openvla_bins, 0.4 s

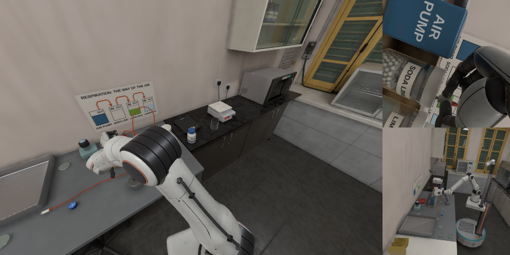R -422 73 820, 33 -27 91, -94 -20 29, 0, tips 24 52 155, 27 78 157, 9 64 89, -14 61 79, -32 60 72. Base. Camera 719, 0 -79 -61

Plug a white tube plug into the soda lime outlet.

129 130 130 128 128 128 1 128 128 128 128 128 128 128 128 128 128 128 128 128 128 128 128 128 128
